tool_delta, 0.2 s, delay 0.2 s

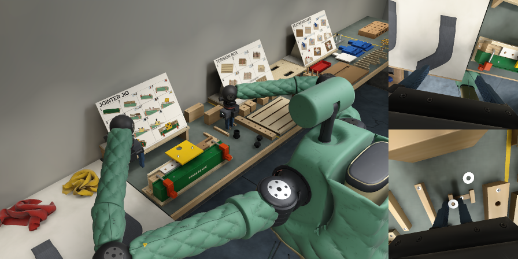R 161 1244 1794, 1 100 0, 72 0 69, 23. L -278 991 1137, 0 100 0, 72 0 70, 110. Base. Camera 1264, -2 58 82, 100 3 0

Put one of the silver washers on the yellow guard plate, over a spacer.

R500500468500500500486 L500500500500500500500 B500500500
